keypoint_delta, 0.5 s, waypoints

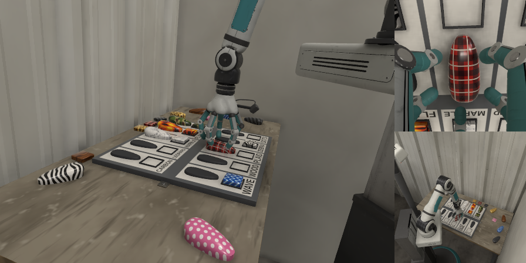R 99 277 811, 0 100 0, -97 0 -26, 79, tips 0 -49 147, 49 -15 147, 25 35 146, -30 41 147, -38 -12 145. Base. Camera 330, 3 31 95, 100 -9 0

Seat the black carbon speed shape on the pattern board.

R535478571508500442493500560t500497500i502499500m505507500r499501500l489496502
